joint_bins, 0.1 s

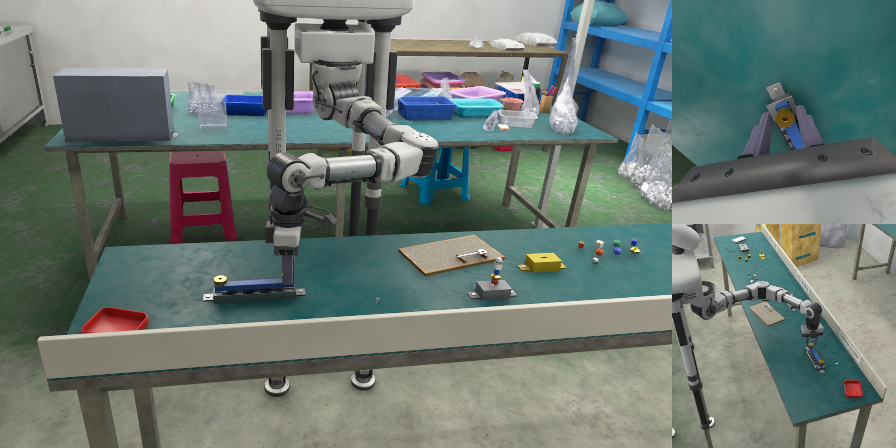R joints -29 82 85 94 98 96 -145, 757 -167 903, 0 0 -100, 99 -15 0, 34. Torso joints 663. Base. Camera 1729 -234 1502, -88 15 -44, 15 99 4

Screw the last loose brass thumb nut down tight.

128 128 128 128 128 128 105 35 128 128 128 128
